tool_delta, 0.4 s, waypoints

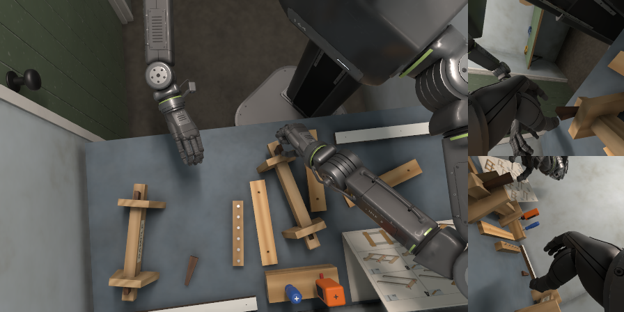R -112 911 142, 1 71 -71, 57 -58 -58, 58, tips 13 4 105, 18 75 106, 4 75 105, -11 75 102, -23 75 92. L 120 880 162, -51 86 -7, 18 3 -98, 24, tips 13 -14 104, 13 -65 105, 5 -36 62, -8 -34 56, -18 -33 50. Base. Camera 1062, 0 99 15, 100 0 0

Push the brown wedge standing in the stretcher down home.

R500500500500500500501t500500500i500500500m500500500r500500500l499502499 L497503500504532511499t500500500i500500500m500500500r500500499l500500500 B500500500
